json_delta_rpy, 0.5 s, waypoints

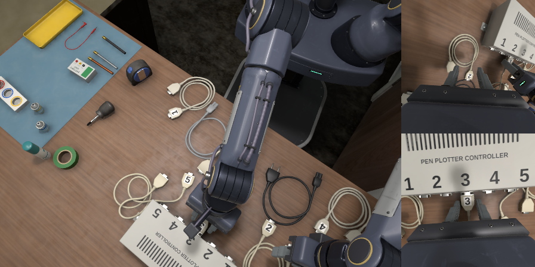R 729 -65 39, 33 -8 -94, -19 -98 1, 39. L 719 130 99, 16 -30 -94, 3 -95 31, 43. Camera 762 -58 771, -31 -15 -94, -43 90 0

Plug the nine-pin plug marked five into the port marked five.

{"right": {"position": {"x": -22.7, "y": -21.9, "z": 50.0}, "rotation": {"roll": 2.5, "pitch": -0.4, "yaw": 7.7}}, "left": {"position": {"x": -28.4, "y": -79.9, "z": 30.0}, "rotation": {"roll": 5.6, "pitch": -1.9, "yaw": 0.5}, "grip": 0.35}}
